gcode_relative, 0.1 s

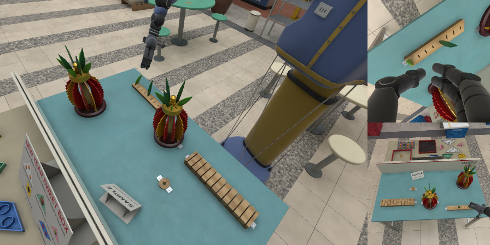R 780 -525 173, 41 30 -86, 22 89 41, 11, tips 0 -18 177, 15 16 178, -15 16 178. Base. Camera 1063 436 813, -37 -54 -76, -90 43 13

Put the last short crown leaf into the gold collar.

G91 G1 X0.5 Y-12.7 Z-15.4 A0.1 B-0.5 C-2.6 S11.8
